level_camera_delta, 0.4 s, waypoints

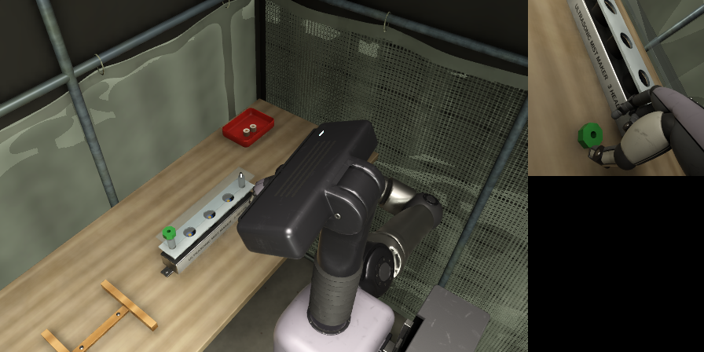R -4 932 810, 0 100 0, -98 0 20, 27, tips 13 12 104, 12 67 105, 5 36 62, -8 34 55. Base. Camera 977, -1 71 71, 100 1 0

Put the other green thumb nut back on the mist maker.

R504528496500513500499t500500500i500500500m500500500r500500499 B500500500
